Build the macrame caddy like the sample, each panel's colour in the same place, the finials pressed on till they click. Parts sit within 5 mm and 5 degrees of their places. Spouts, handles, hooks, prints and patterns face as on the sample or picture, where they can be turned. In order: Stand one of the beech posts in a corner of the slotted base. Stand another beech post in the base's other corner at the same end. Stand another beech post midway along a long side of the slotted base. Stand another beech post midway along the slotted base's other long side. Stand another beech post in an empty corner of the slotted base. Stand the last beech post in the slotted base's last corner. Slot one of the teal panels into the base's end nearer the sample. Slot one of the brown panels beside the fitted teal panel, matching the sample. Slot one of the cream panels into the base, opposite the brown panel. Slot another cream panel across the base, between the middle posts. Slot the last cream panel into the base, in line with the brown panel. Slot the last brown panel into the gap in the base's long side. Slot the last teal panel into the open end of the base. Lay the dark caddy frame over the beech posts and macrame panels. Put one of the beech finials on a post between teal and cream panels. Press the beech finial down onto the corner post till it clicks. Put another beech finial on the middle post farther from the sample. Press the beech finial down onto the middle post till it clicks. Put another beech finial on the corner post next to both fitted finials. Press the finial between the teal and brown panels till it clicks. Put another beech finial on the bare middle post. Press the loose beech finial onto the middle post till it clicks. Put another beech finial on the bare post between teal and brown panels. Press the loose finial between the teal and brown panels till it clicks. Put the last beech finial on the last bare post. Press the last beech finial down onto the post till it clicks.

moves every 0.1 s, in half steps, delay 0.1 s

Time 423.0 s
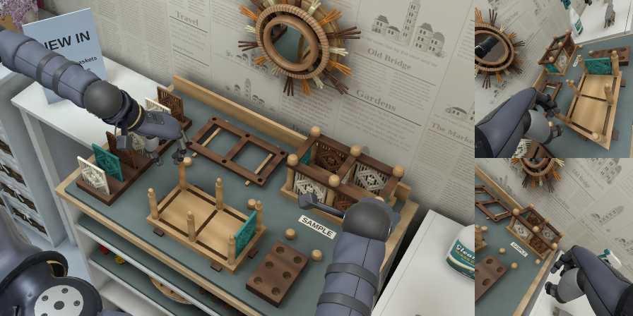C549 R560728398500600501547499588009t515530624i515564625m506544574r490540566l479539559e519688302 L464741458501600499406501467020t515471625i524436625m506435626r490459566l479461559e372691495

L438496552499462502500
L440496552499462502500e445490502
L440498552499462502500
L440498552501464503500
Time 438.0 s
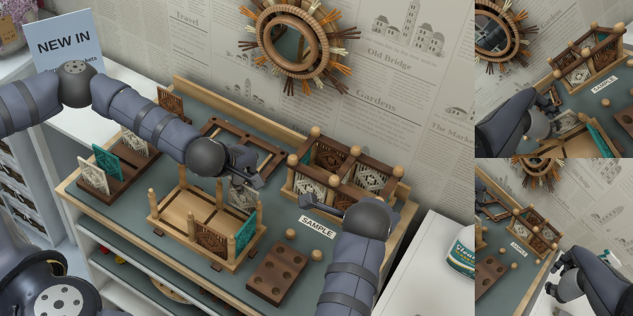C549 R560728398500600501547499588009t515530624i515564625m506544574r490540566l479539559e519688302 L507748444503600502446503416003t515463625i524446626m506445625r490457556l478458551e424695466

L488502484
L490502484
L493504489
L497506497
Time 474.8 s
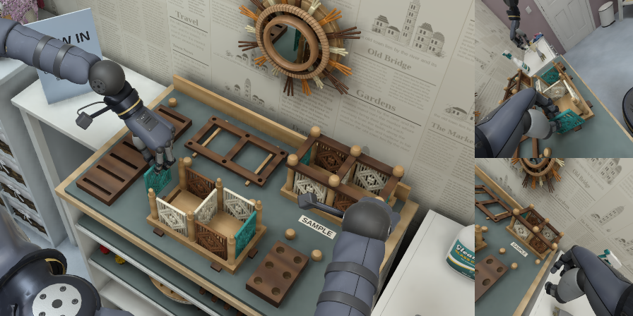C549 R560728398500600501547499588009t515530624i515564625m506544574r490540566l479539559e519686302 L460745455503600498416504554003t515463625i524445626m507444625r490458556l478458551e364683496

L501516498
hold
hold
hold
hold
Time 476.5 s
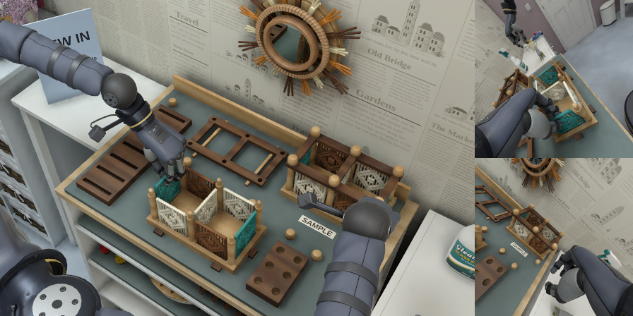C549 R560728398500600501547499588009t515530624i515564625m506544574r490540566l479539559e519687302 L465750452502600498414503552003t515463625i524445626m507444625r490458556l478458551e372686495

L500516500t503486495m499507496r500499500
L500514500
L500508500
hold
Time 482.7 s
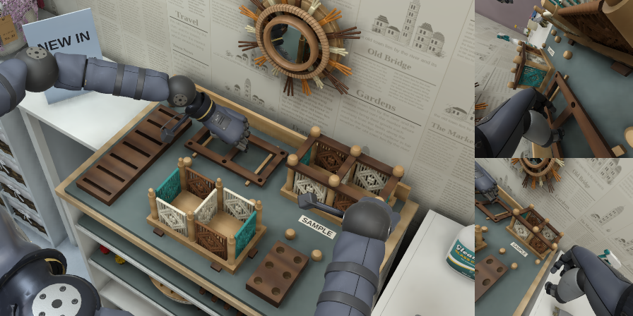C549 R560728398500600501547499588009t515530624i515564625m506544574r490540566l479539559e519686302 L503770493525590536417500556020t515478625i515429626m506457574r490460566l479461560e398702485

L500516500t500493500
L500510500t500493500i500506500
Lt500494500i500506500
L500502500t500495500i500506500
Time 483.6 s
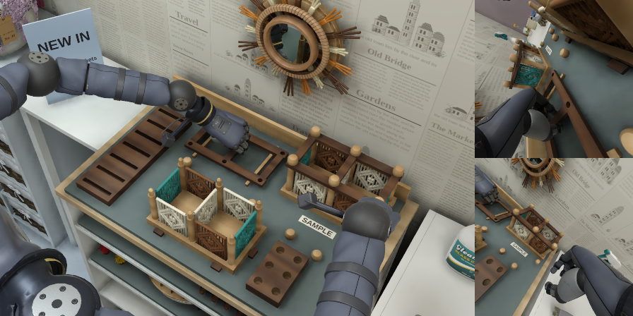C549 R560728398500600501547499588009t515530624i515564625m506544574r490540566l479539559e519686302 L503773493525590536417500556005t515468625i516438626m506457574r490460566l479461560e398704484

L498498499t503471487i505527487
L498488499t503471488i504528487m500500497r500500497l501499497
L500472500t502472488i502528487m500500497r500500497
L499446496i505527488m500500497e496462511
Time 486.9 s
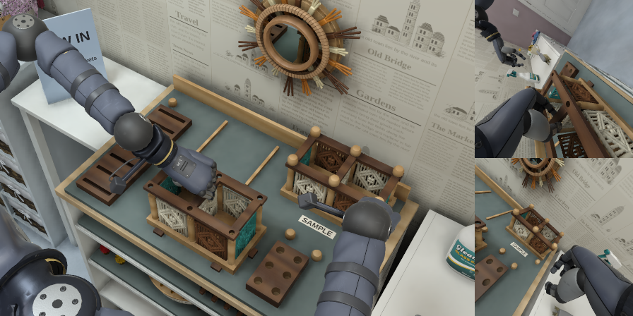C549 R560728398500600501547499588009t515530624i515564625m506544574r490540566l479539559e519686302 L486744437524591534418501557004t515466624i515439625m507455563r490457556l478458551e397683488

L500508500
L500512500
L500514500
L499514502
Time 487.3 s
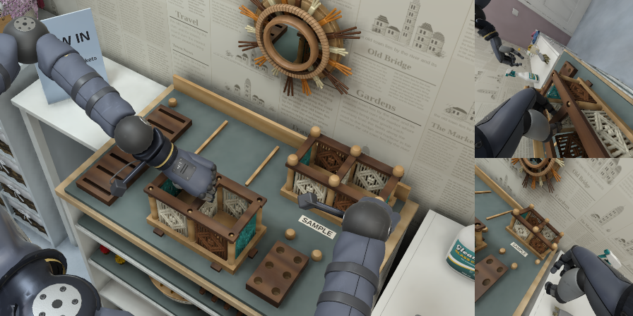C549 R560728398500600501547499588009t515530624i515564625m506544574r490540566l479539559e519686302 L486746437524591534418501557004t515466624i515439625m507455563r490457556l478458551e397685488

L499514502
hold
hold
hold
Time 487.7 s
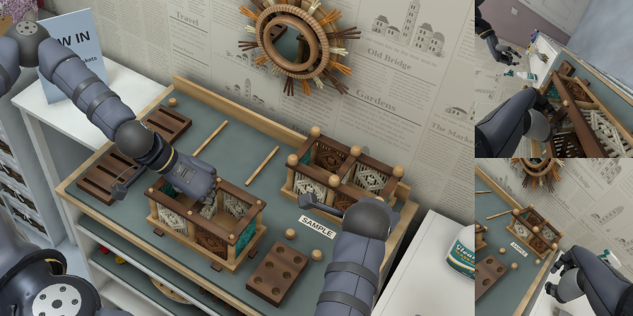C549 R560728398500600501547499588009t515530624i515564625m506544574r490540566l479539559e519686302 L486749437524591534418501557004t515466624i515439625m507455563r490457556l478458551e397687487

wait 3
R501492503500504500500t500495500i500505500 L500500500t503478492i504521492
R503486505500508500500t500492500i500508500 L500502500t501492498i501507498
R505494510502516501500 Lt500501500i500499500
R506508514503526503500 Lt500502500i499498500
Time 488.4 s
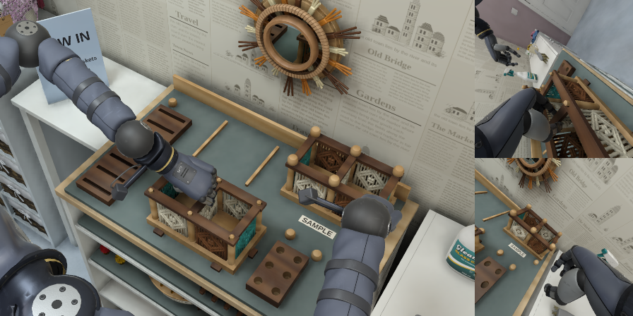C549 R560726398500600501550499586017t515524624i515570625m506544574r490540566l479539559e519686303 L486749437525591534418501557005t515467625i516439626m507455563r490457556l478458551e397687487

R509522519504532501500 Lt500503500i499497500
R510530522506534502500 L500500500t500504500i499497500
R512534523506536502500 L499488502t500510500i500491500m500502503r500502504l500502504
R512534523506536502500 L497474501i500493500m500501503l500501503
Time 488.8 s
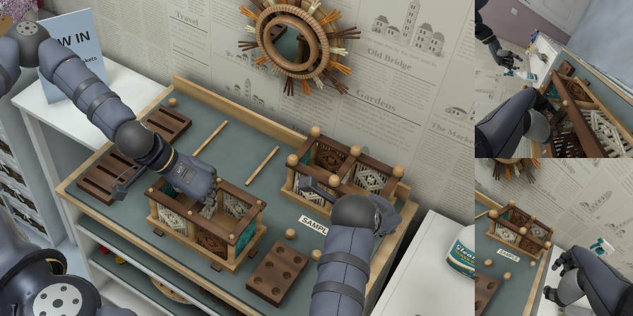C549 R562731403499600505569497572021t515522624i515572625m506544574r490540566l479539559e520687306 L486749437524591534418501557011t515471625i515435626m507455563r490457556l478458551e397687487

R510534520504536501500 L495456503500498500500t500506500m500501507r500502507l501502506e498462499
R510534520504536501500 L489446507497494501500m500500506r500500504l500500503
R510532522506536502500 L473450527493484502500m500500506r500500504l500500503
R510532522506536502500 L452462546489474501500m500500505r500500502l500500502
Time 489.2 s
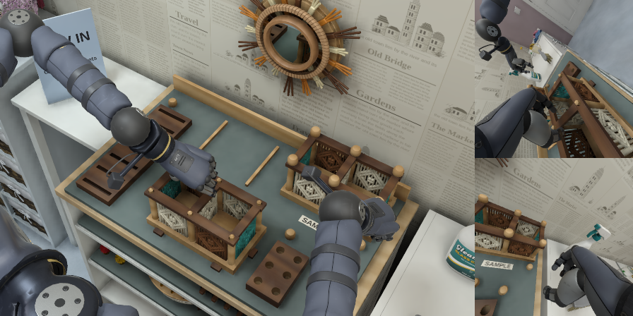C549 R565739407499600508586496551021t515522624i515572625m506544574r490540566l479539559e522690311 L484740438523591534416501554021t515478625i515428626m507456570r490459563l478460557e396680488

R509532524506536502500 L440474559487468500500m500500502r500500502
R507532523504538501500 L435480559487466500500m499500502r500500502
R510532522504538501500 L436484557487466502500l501500501
R510534520506536502500 L438484558487466502500r500501501e417494518
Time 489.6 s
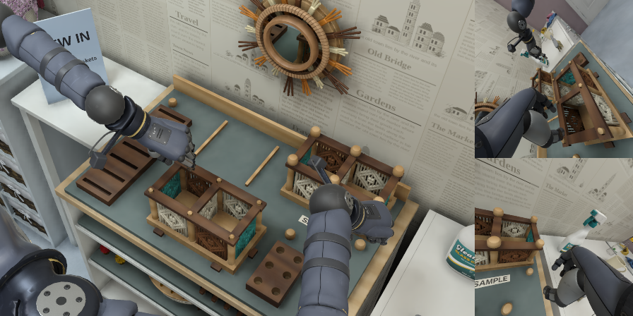C549 R567746412501599512596496526021t515522624i515572625m506544574r490540566l479539559e524694319 L471734450516594530406505533021t515478625i515428626m506457574r490459565l478460558e381679493

R510534520506536502500 L438484558485466502500e417492512
R510534522504536499500 L438484558487466502500l500501501e418494508
R510534522504536501500 L437486560487466502500e420500502
R510532522506536502500 L437484560487466502500e419500498
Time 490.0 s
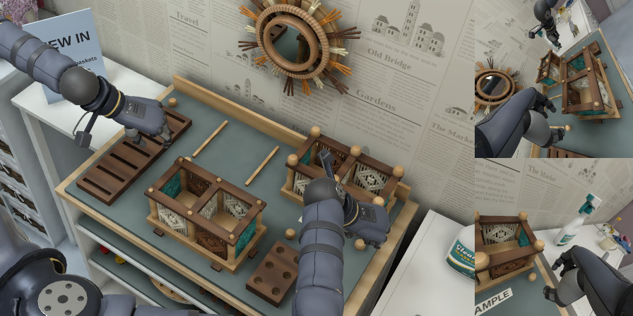C549 R569753417503599515600497500021t515522624i515572625m506544574r490540566l479539559e525698329 L457731462508597523400507507021t515478625i515428626m506457574r490460566l479461559e363678496

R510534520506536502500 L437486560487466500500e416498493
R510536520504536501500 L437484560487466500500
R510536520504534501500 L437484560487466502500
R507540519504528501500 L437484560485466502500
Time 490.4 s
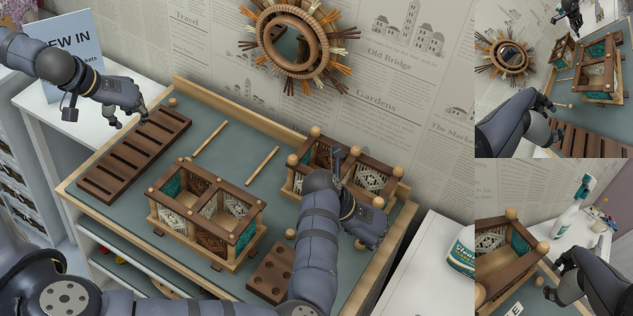C549 R571760422506598518596499473021t515522624i515572625m506544574r490540566l479539559e524702340 L443728474503599514402506482021t515478625i515428626m506457574r490460566l479461560e345678494

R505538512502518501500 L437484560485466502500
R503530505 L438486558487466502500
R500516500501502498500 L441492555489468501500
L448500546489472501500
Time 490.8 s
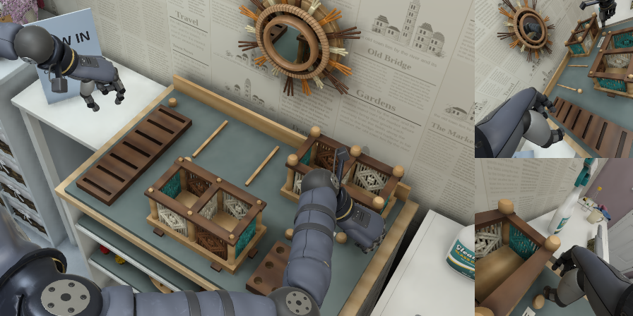C549 R572768424507598518593500463021t515522624i515572625m506544574r490540566l479539559e522706348 L430725486501600504410502457021t515478625i515428626m506457574r490460566l479461560e329680489

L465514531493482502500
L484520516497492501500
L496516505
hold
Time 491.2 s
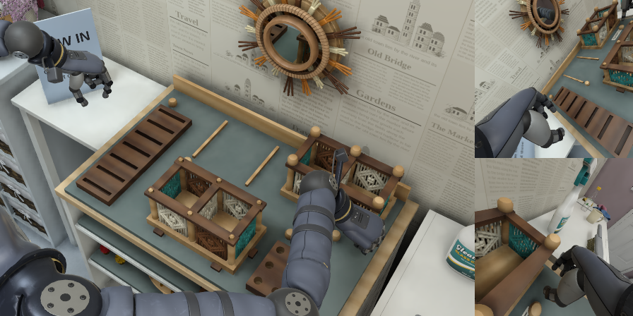C549 R572768424508598518593499462021t515522624i515572625m506544574r490540566l479539559e522707348 L423728491500600500415500447021t515478625i515428626m506457574r490460566l479461560e322682486

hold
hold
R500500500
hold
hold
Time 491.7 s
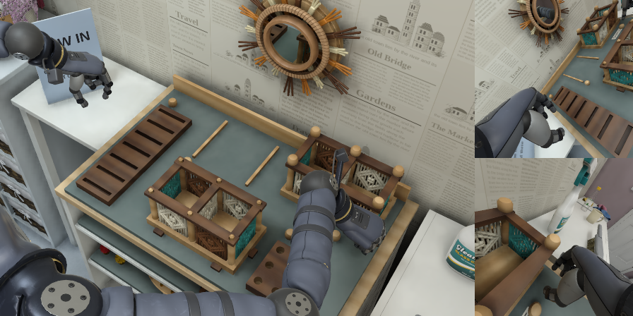C549 R572768424508598518593499462021t515522624i515572625m506544574r490540566l479539559e522707348 L423728491500600500415500447021t515478625i515428626m506457574r490460566l479461560e322682485

hold
R497492501
R490484505
R473480512502500501500
R454484521e501492504
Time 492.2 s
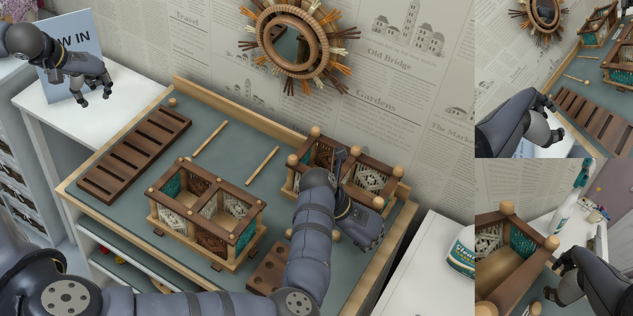C549 R571766425508598519593500462021t515522624i515572625m506544574r490540566l479539559e522706348 L423728491500600500415500447021t515478625i515428626m506457574r490460566l479461560e322682486

R446496525
R448510526
R465518516
R486520506
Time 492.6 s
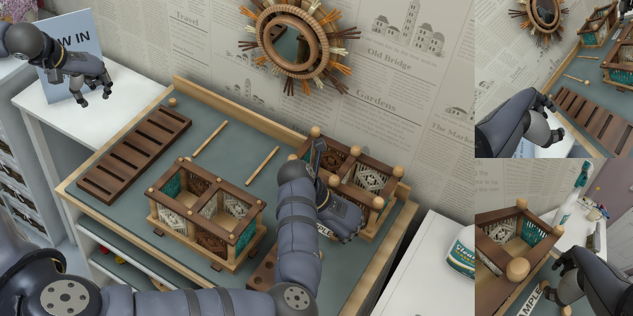C549 R560766430508598519593500463021t515522624i515572625m506544574r490540566l479539559e522707350 L423728491500600500415500447021t515478625i515428626m506457574r490460566l479461560e322682486

R498512499
hold
hold
hold
hold
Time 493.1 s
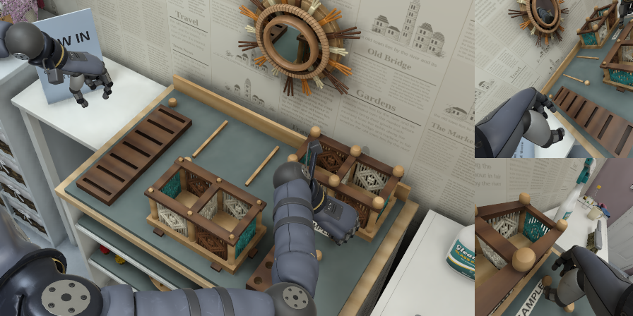C549 R559768430508598519593500462021t515522624i515572625m506544574r490540566l479539559e521708351 L423728491500600500415500447021t515478625i515428626m506457574r490460566l479461560e322682486

hold
R500508500
R500518500
R500526500
R500528500t500504500i500496500
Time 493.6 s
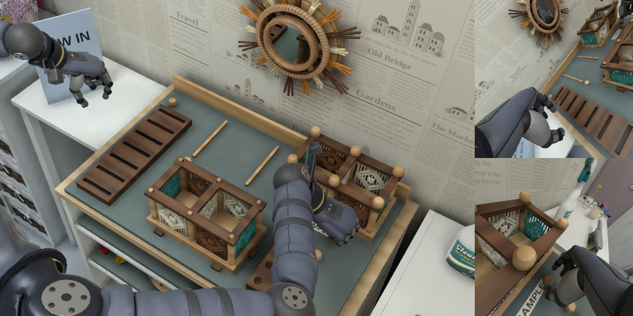C549 R559770430508598519593500462021t515522624i515572625m506544574r490540566l479539559e521709351 L423728491500600500415500447021t515478625i515428626m506457574r490460566l479461560e322682486

R500522500
R500514500i500496500
Rt500503500i500495500
Rt500503500
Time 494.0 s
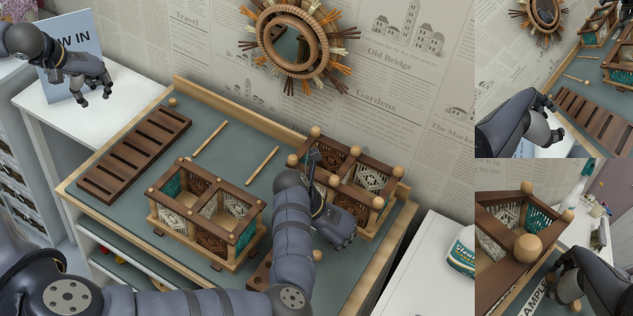C549 R559774430508598519593500462016t515525624i515569625m506544574r490540566l479539559e520711352 L423728491500600500415500447021t515478625i515428626m506457574r490460566l479461560e322682486

Ri500495500
R501500498t500503500i500495500
Rt500503500i500495500
R500498500t500502500i500497499
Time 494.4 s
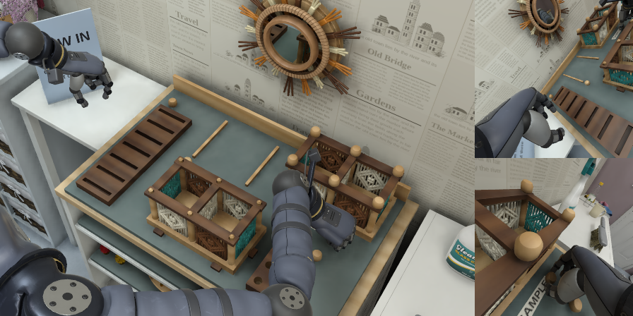C549 R559774430508598519593500462012t515527624i515564626m506544574r490540566l479539559e520711352 L423728491500600500415500447021t515478625i515428626m506457574r490460566l479461560e322682486

R498486499t501507498i501494497m500500498r500501498l500501498
R496474501500496500500t501511497i502490496m500500497r500500497l501500497
R487462500500484500500m500500497l501501497e511476478
R475458500500474500500m500500497r500500497l501501497
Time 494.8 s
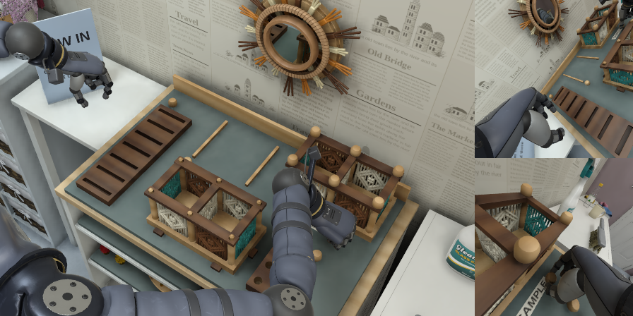C549 R559772430507598519593500464010t515528624i516562625m506544573r490541564l479539558e521710351 L423728491500600500415500447021t515478625i515428626m506457574r490460566l479461560e322682486

R468462502500466500500m500500497r500500497
R465468504502462501500m500500497l500500498
R465470504502460501500m500500497r500500497l500500498
R463472503500462500500
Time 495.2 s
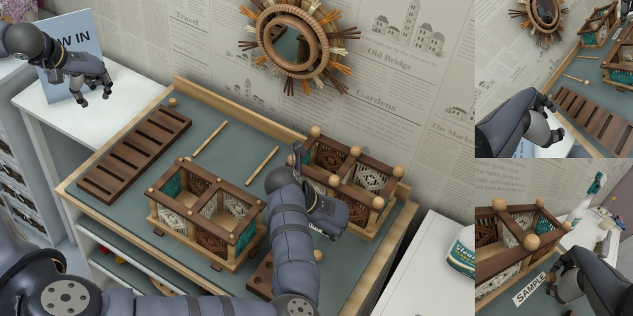C549 R553764430503598521599500486010t515529624i516562625m507544569r490540561l479540555e523706343 L423728491500600500415500447021t515478625i515428626m506457574r490460566l479461560e322682486

R463472503500462500500m500500497r500501497l500501498
R463472503499462502500e504480466
R463472503499460502500m500500497l500501498e504478468
R463472503500460500500m500500497r499501499e503480471
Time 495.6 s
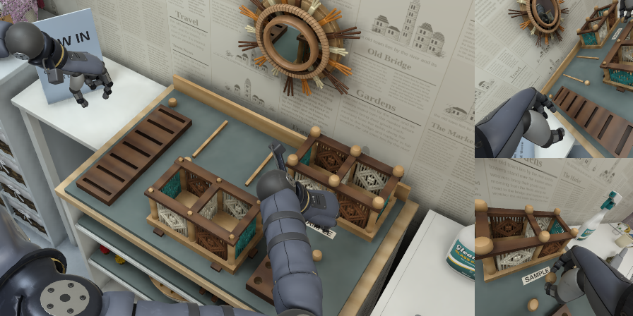C549 R545758431497598521599500514010t515529624i516562625m507544566r491541558l479541552e524702336 L423728491500600500415500447021t515478625i515428626m506457574r490460566l479461560e322682486

R466472502500462500500
R465472504500462500500
R465472506502462501500m500501499r500501499
R463472503502462501500
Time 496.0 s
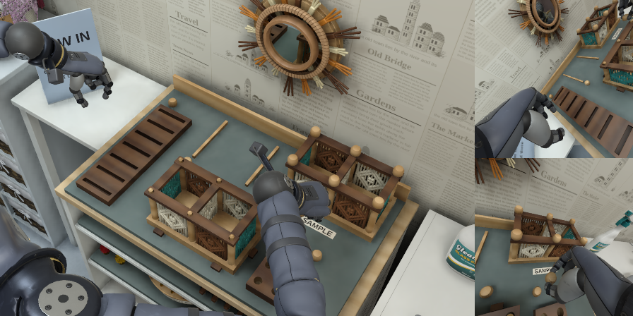C549 R537752431491598519591500542010t515529624i516562625m507544563r490542557l478541551e525699331 L423728491500600500415500447021t515478625i515428626m506457574r490460566l479461560e322681486

R463472503500460500500
R463472503500460500500
R465472504499462502500
R463472503499462502500
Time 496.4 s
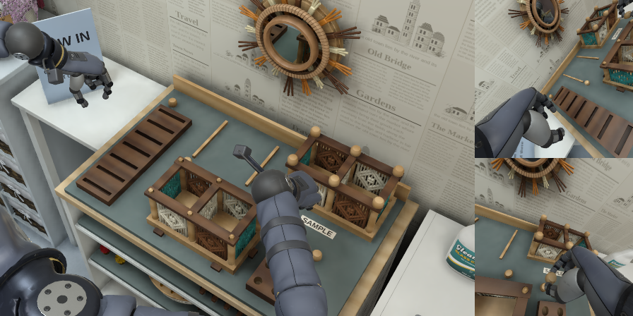C549 R529746432487598516575499566010t515529624i516562625m507545562r490542556l478541551e525696327 L423728491500600500415500447021t515478625i515428626m506457574r490460566l479461560e322681486

R463470505500460500500
R465472506500462500500e502484494
R467480504500464500500e502486501
R470488503502468501500e501492498
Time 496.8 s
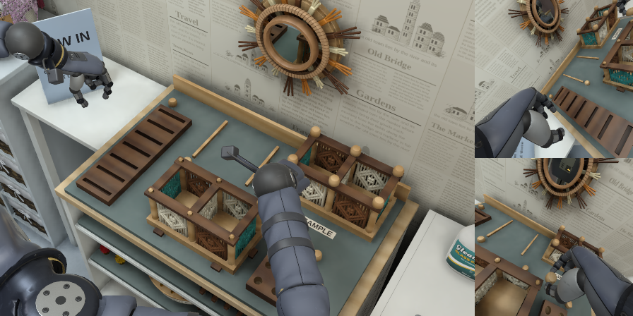C549 R521740433482598511553500585010t515529624i516562625m507545562r490542556l478541551e525693326 L423728491500600500415500447021t515478625i515428626m506457574r490460566l479461560e322681486

R479506502500478500500
R489518501499488502500
hold
R500506500
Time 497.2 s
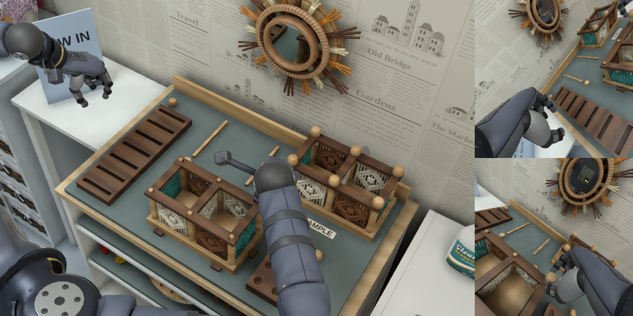C549 R516740433481598508538500593010t515529624i516562625m507545562r490542556l478541551e525693326 L423728491500600500415500447021t515478625i515428626m506457574r490460566l479461560e322681486

hold
hold
hold
R498506499498500499500
R497512501494500498500
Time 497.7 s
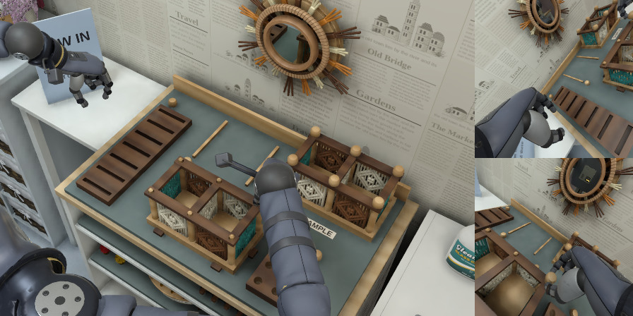C549 R516741433480598508538500593010t515529624i516562625m507545562r490542556l478541551e525693326 L423728491500600500415500447021t515478625i515428626m506457574r490460566l479461560e322681486

R497516501
R500514500
R500512500
R500510500t501508498i501493498
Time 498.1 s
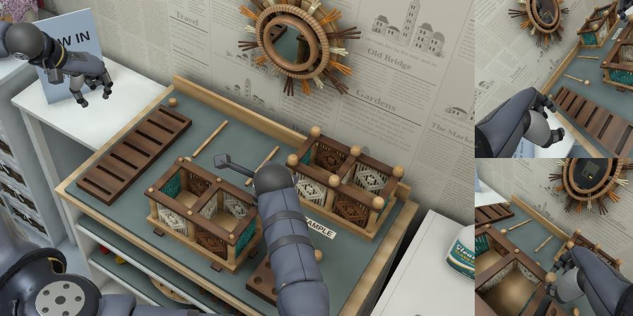C549 R516744433481598505538502593010t515529624i516562625m507545562r490542556l478541551e525694327 L423728491500600500415500447021t515478625i515428626m506457574r490460566l479461560e322681486

Rt500503500i500498500
Rt500499500i500501500
Rt500498500i500502500
R500500500t500497500i500503500
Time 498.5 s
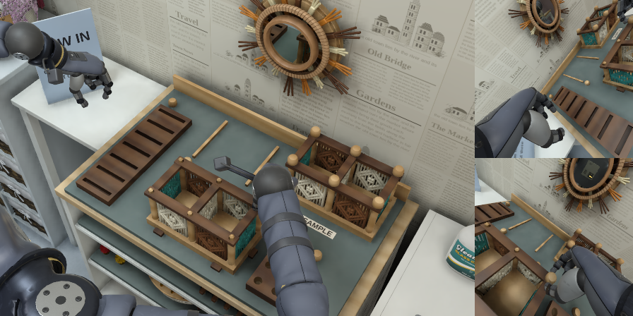C549 R516745433481598506538502593012t515528624i516564625m507545562r490542556l478541551e525694327 L423728491500600500415500447021t515478625i515428626m506457574r490460566l479461560e322681486

Rt500496500i500504500
Rt500495500i500506500m500499505r500500503l500500503
Rm500498507r500499504l500499503
Ri499504500m500499508r500500505l501498506
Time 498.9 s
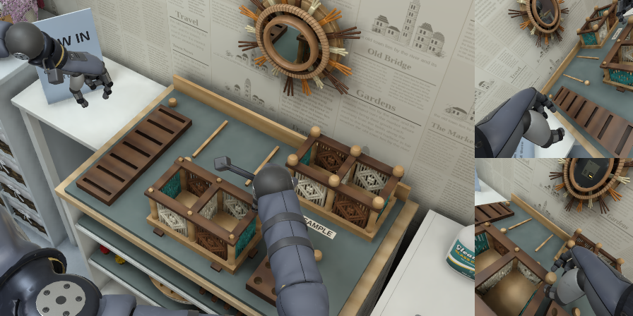C549 R516745433481598506538502593019t515523624i516569625m507544565r490542558l478541552e525694327 L423728491500600500415500447021t515478625i515428626m506457574r490460566l479461560e322681486

Rm500500506r500500504l500499504
R500498500m500500505r500500504l500500503
R500490500r500500502l500500502
R500480500r500500502
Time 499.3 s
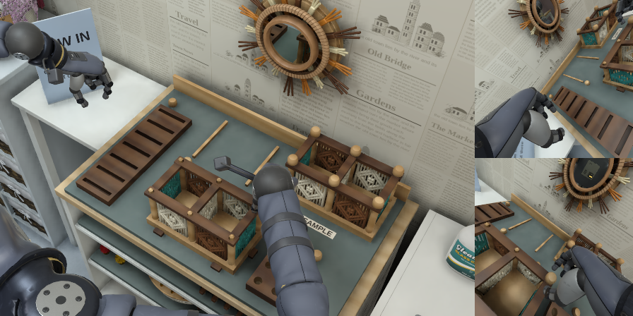C549 R516745433481598505538502593021t515522624i515572625m507543573r490542563l478540557e525694327 L423728491500600500415500447021t515478625i515428626m506457574r490460566l479461560e322681486

R501472498
R500468500r500499501l500500501
R501478504499500496500r500499501
R502492513497500489500
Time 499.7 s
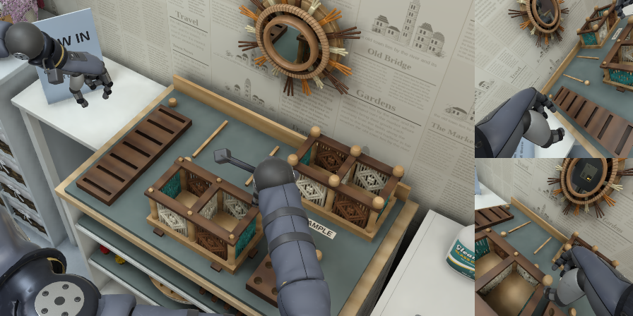C549 R516739433481598506538502593021t515522624i515572625m507543574r490541565l478540559e525693327 L423728491500600500415500447021t515478625i515428626m506457574r490460566l479461560e322681486

R505498523493500481500r500499501l501499501
R509498530491500476500
R508498528492500479500
R505498518497500484500
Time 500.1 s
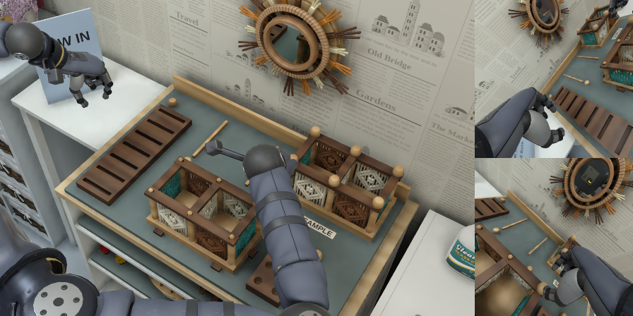C549 R518739438495600501538501593021t515522624i515572625m507543574r490540566l479539560e526691334 L423728491500600500415500447021t515478625i515428626m506457574r490460566l479461560e322681486

R502504507499500491500
R500512500
R500518500
R500520500e500502500
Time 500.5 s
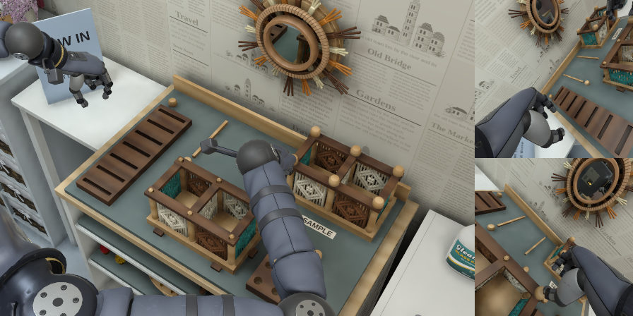C549 R518740439500600500538500593021t515522624i515572625m507543574r490540566l479539560e526692338 L423728491500600500415500447021t515478625i515428626m506457574r490460566l479461560e322681486

R502522501
R503528499
R503536497
R505540497t500499501
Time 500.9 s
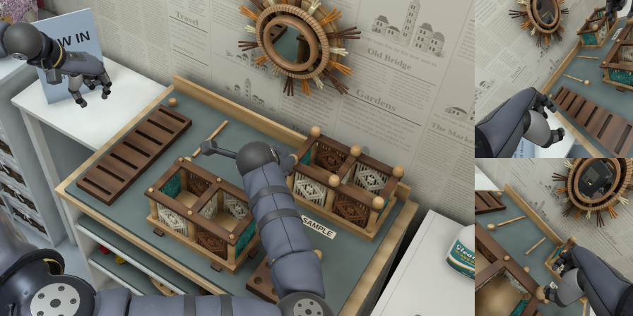C549 R518741440501600500538499593020t515522623i515572625m507543574r490540566l479539560e526691338 L423728491500600500415500447021t515478625i515428626m506457574r490460566l479461560e322682486

R505544497t500498502
R505546497
R505548497
R505552497t501497502
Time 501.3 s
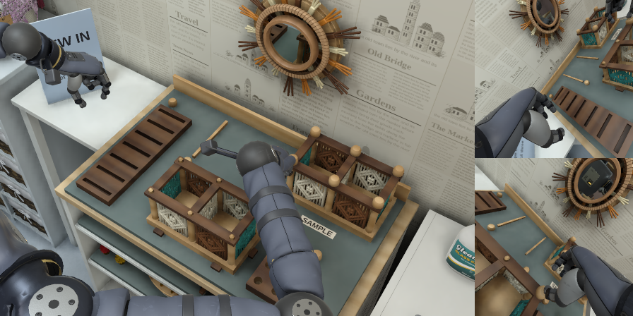C549 R518741440500600500538500593020t514523624i515572625m507543574r490540566l479539560e526692338 L422728491500600500415500447021t515478625i515428626m506457574r490460566l479461560e322682486

R506556495
R506558495
R506562495
R506564495t502497502
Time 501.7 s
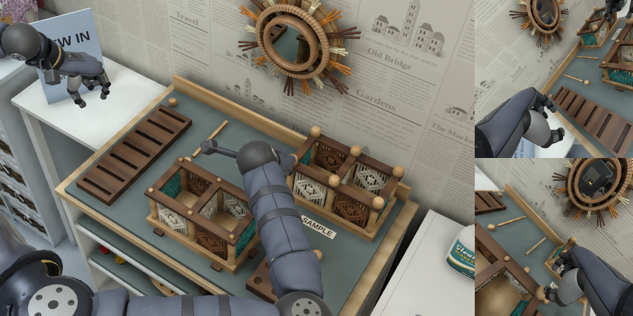C549 R518741440500600500538500593020t514522624i515572625m507543574r490540566l479539560e526692339 L422728491500600500415501447021t515478625i515428626m506457574r490460566l479461560e322682486

hold
hold
Rt503496502
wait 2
R506548495t504496502
R506530495
R503512497
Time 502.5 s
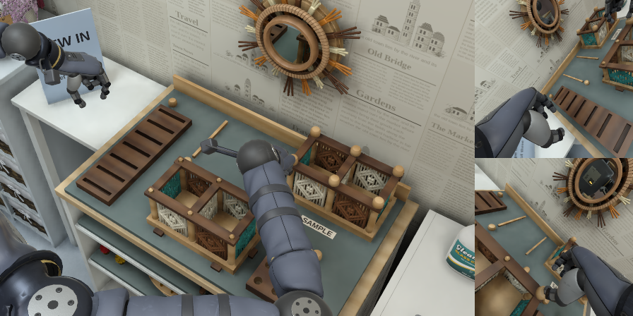C549 R518741440500600499538501593020t514522624i515572625m507543574r490540566l479539560e526692339 L422728491500600500415501447021t515478625i515428626m506457574r490460566l479461560e322682485

R501494498
R501482498505498497500
R503472497505494497500t500499500
R509474492503484499500t498502499
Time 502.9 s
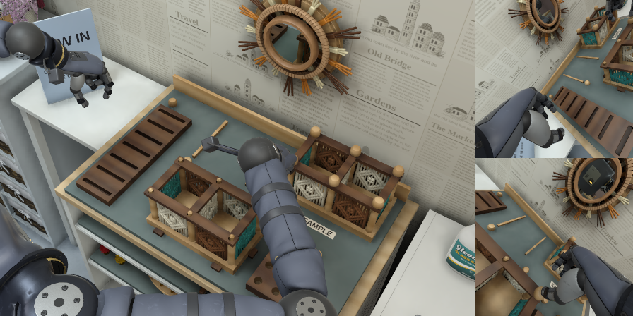C549 R519739440500600499537501593024t517519626i515572625m507543574r490540566l479539560e526691338 L423728492500600500415500447021t515478625i515428626m506457574r490460566l479461560e322682486

R518482489500474500500e501482477
R525492487500466500500t498502499e500490475
R526498485500464500500e499500477
R526500483500462500500e499504483
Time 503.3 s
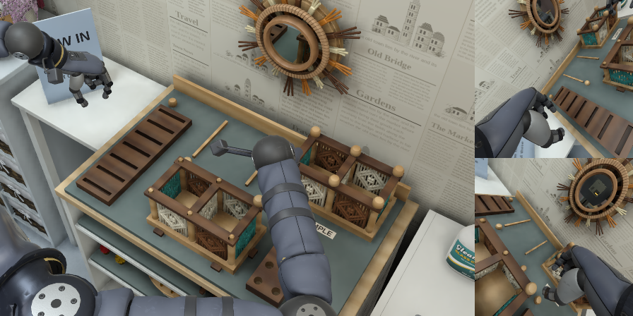C549 R522735438501600500521500598022t516521625i515572625m507543574r490540566l479539560e526689334 L423728491500600500415500447021t515478625i515428626m506457574r490460566l479461560e322681486

R526500483500462500500e499506489
R528500486500462500500e499508496
R526510485500462500500e499506496
R526534485500462500500e499520504
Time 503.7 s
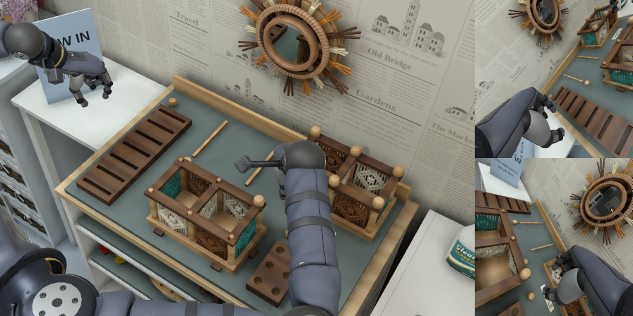C549 R527735435501600500497500600022t515521625i515572625m507543574r490540566l479539560e526690332 L423728491500600500415500447021t515478625i515428626m506457574r490460566l479461560e322681486

R526560485500464500500e498532508
R518588489500472500500e496540511
R513602492500480500500e494542511
R508602494500486500500
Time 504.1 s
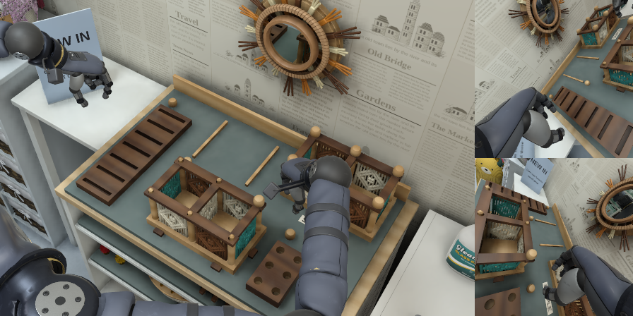C549 R533747432500600500469500595022t515521625i515572625m507543574r490540566l479539560e525695333 L423728491500600500415500447021t515478625i515428626m506457574r490460566l479461560e322682485

R508592496501490498500
R503568497
R501540498500498500500
R500518500
